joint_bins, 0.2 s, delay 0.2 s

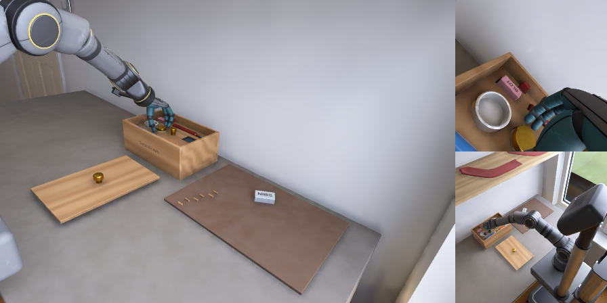R joints -12 59 17 66 -66 28 67, 661 197 97, 8 -3 -100, 100 0 8, 39, tips 13 13 105, 17 65 106, 3 65 105. Torso joints 573. Base. Camera 126 -512 472, 70 55 -46, 65 -76 9

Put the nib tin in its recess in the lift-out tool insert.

130 116 131 137 133 132 124 122 128 128 128 128 128 128 128 128 128 128 128 128 128
